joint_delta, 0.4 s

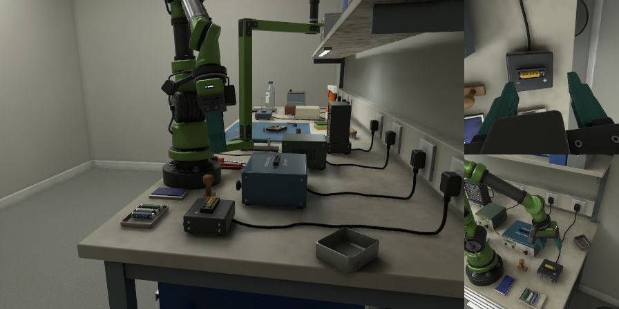R joints 9 -10 -8 134 -12 46 -85, 295 -87 168, 28 -6 -96, 79 -55 26, 64. Camera 851 -421 312, -81 53 -24, 55 83 -1

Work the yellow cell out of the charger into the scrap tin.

R526555489564521389600500
